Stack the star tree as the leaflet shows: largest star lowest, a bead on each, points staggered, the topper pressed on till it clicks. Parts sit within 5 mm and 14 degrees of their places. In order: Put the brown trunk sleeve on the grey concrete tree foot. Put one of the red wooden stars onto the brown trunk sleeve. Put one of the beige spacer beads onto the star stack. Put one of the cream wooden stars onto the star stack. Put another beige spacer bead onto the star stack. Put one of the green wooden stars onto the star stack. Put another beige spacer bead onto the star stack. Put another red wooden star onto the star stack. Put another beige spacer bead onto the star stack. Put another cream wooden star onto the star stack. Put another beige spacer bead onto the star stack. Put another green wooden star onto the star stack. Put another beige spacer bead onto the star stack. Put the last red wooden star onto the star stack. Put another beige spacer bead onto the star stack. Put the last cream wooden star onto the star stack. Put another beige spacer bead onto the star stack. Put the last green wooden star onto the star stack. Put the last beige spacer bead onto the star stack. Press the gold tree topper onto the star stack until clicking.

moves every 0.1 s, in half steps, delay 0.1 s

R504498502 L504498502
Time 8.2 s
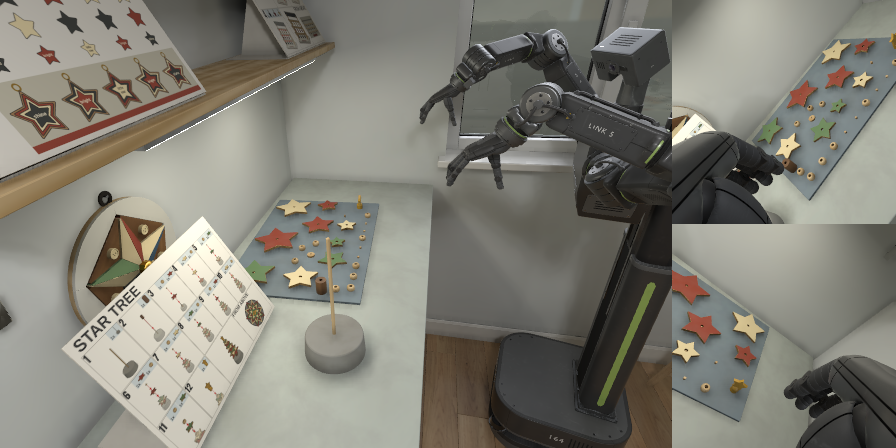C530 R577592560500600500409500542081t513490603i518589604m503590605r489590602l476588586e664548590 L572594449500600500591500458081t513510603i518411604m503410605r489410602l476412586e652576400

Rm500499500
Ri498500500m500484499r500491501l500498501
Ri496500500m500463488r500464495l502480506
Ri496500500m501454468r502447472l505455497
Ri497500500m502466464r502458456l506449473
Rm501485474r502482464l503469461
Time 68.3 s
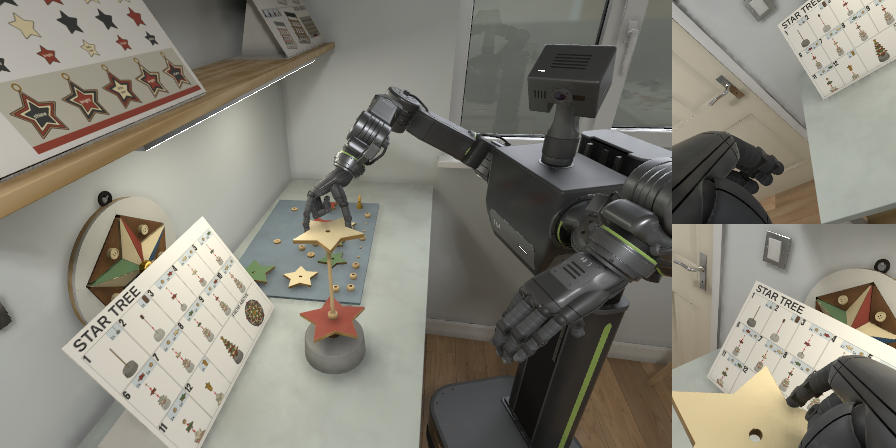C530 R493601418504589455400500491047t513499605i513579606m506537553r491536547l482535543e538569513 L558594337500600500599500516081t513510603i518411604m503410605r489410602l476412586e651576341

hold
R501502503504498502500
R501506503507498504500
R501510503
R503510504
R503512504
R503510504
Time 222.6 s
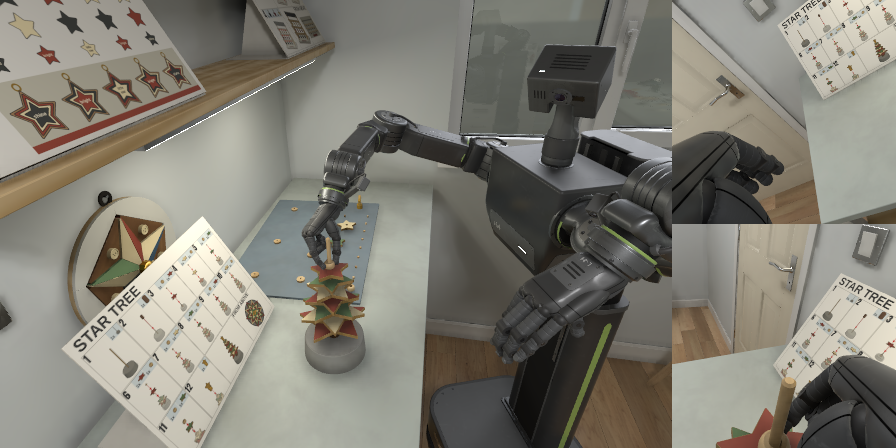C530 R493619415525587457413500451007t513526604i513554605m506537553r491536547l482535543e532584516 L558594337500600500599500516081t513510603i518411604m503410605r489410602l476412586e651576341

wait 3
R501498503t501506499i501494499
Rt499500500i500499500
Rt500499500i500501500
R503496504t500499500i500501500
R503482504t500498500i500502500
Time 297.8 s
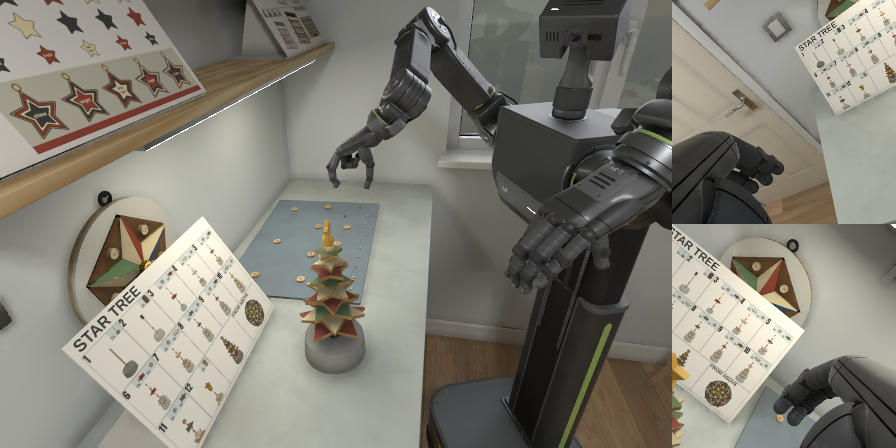C530 R507586440495600492403497522050t512508604i520570605m505571605r491533555l482533550e552526508 L558569337500600500599500516081t513510603i518411604m503410605r489410602l476412586e651551341

Re523482517
R510496512
hold
hold
hold
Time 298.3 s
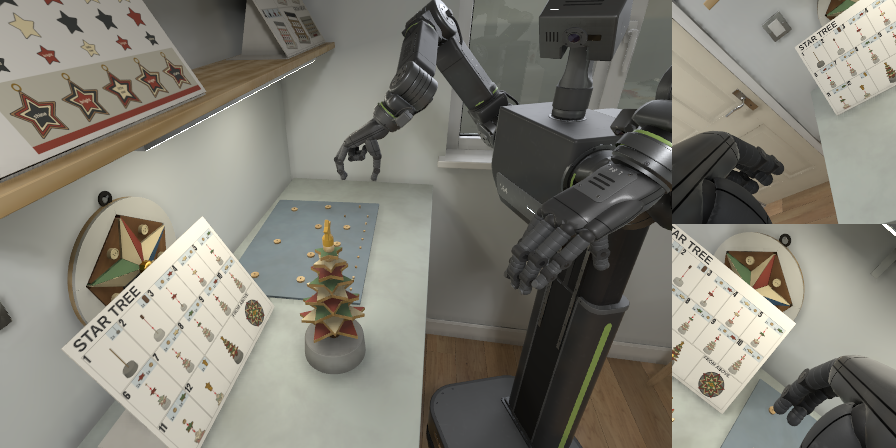C530 R509585444495600492403497522050t512508604i520570605m505571605r491533555l482533550e557522513 L557569337500600500599500516081t513510603i518411604m503410605r489410602l476412586e651551341

hold
hold
hold
hold
hold
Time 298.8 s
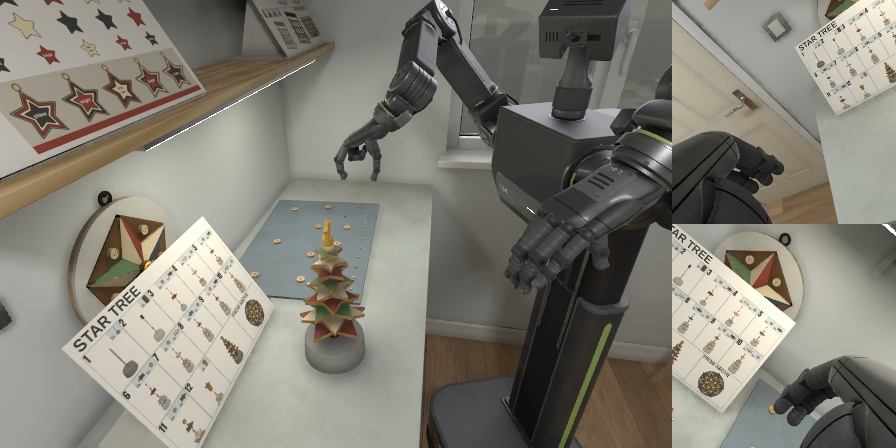C530 R509585444496600493403497522050t512508604i520570605m505571605r491533555l482533550e557522513 L558569337500600500599500516081t513510603i518411604m503410605r489410602l476412586e651551341

hold
hold
hold
hold
hold
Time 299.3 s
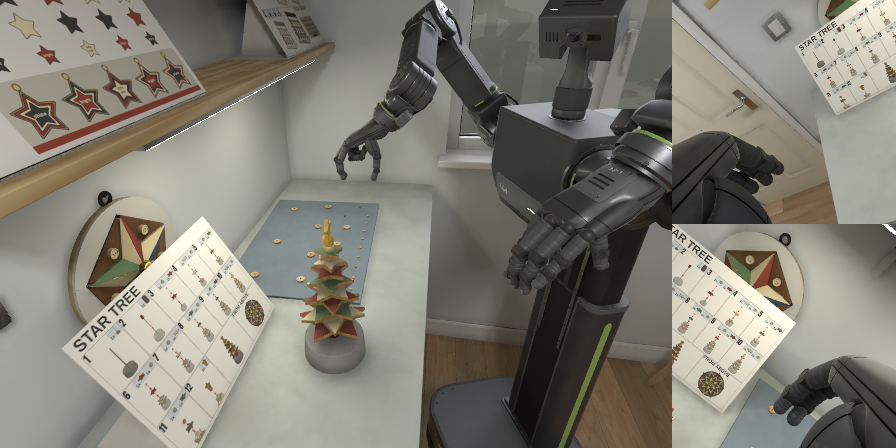C530 R509585444496600493403497522050t512508604i520570605m505571605r491533555l482533550e557522513 L557569337500600500599500516081t513510603i518411604m503410605r489410602l476412586e651551341

done
